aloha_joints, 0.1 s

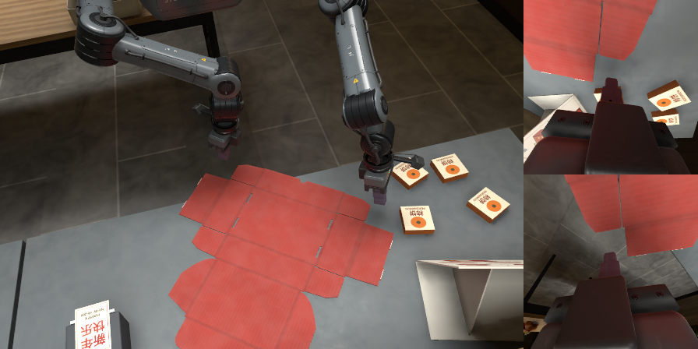R joints 93 3 -117 88 -72 9 122, 419 -24 918, -11 -14 -98, 80 -60 0, 0. L joints 88 18 -127 38 -58 18 -8, 689 340 919, 16 10 -98, -80 60 -7, 0. Torso joints 478. Base. Camera 1281 -35 1861, -62 8 -78, 22 97 -8
[1.536, 0.318, -2.210, 0.659, -1.009, 0.313, -0.138, 0.00, 1.627, 0.044, -2.041, 1.544, -1.251, 0.163, 2.129, 0.00, 0.478, 0.000, 0.000, 0.000]

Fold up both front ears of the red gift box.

[1.531, 0.313, -2.212, 0.651, -1.006, 0.314, -0.136, 0.00, 1.623, 0.043, -2.042, 1.541, -1.250, 0.160, 2.128, 0.00, 0.478, 0.000, 0.000, 0.000]
